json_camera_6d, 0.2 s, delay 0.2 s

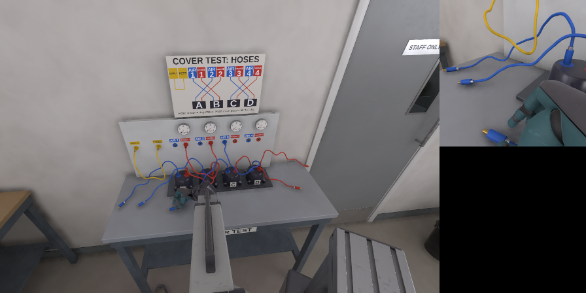R -228 298 1001, -54 81 24, -47 -53 70, 7, tips 15 29 122, 15 66 123, 6 37 87, -9 31 78, -19 32 70. Base. Head -64 35. Camera 1696, 0 -82 -58
{"arm": {"position": [-0.228, 0.298, 1.001], "rotation": [-0.697, -0.263, -0.667, -0.474, -0.529, 0.704], "gripper": 0.007, "thumb": [0.015, 0.029, 0.122], "index": [0.015, 0.066, 0.123], "middle": [0.006, 0.037, 0.087], "ring": [-0.009, 0.031, 0.078], "little": [-0.019, 0.032, 0.070]}, "base": [0.000, 0.000, 0.000], "head": [-1.123, 0.615]}

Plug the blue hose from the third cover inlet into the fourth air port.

{"arm": {"position": [-0.234, 0.313, 1.007], "rotation": [-0.699, -0.265, -0.665, -0.466, -0.537, 0.703], "gripper": 0.007, "thumb": [0.015, 0.029, 0.122], "index": [0.015, 0.066, 0.123], "middle": [0.006, 0.037, 0.087], "ring": [-0.008, 0.032, 0.078], "little": [-0.018, 0.032, 0.071]}, "base": [0.000, 0.000, 0.000], "head": [-1.123, 0.615]}
